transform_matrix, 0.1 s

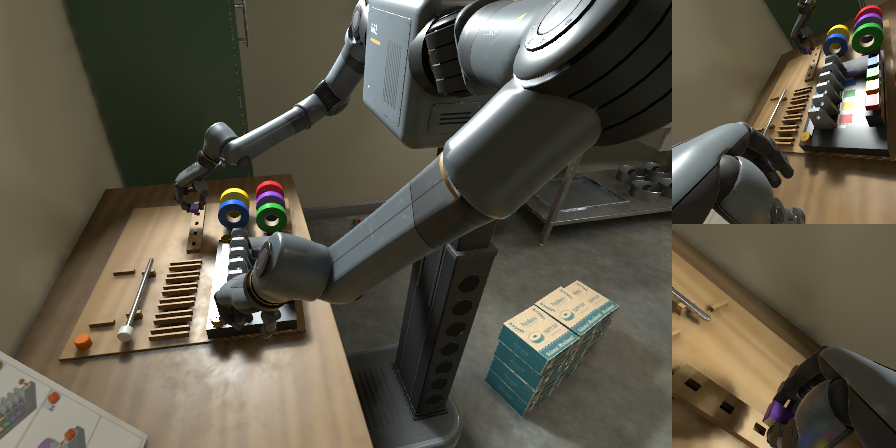R 569 -294 85, 0 0 -100, 100 -5 0, 17, tips 16 30 123, 25 64 125, 6 64 124, -13 40 62. L 418 280 182, 0 0 -100, -66 75 0, 32, tips 17 -22 123, 26 -71 125, 6 -72 125, -13 -41 67. Base. Camera 394 718 673, -20 -80 -56, -97 23 2
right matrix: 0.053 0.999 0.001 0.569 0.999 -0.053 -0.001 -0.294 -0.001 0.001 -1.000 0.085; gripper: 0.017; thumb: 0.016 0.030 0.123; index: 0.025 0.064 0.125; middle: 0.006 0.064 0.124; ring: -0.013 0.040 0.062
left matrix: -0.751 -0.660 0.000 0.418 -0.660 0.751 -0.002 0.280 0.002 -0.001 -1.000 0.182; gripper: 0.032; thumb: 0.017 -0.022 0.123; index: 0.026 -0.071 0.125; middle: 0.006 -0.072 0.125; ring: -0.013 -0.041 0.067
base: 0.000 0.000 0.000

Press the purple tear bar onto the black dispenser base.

right matrix: 0.062 0.998 0.001 0.544 0.998 -0.062 -0.001 -0.272 -0.001 0.001 -1.000 0.111; gripper: 0.002; thumb: 0.022 0.066 0.107; index: 0.023 0.044 0.118; middle: 0.006 0.047 0.116; ring: -0.013 0.040 0.060
left matrix: -0.751 -0.660 0.000 0.418 -0.660 0.751 -0.002 0.280 0.001 -0.002 -1.000 0.182; gripper: 0.033; middle: 0.006 -0.071 0.125
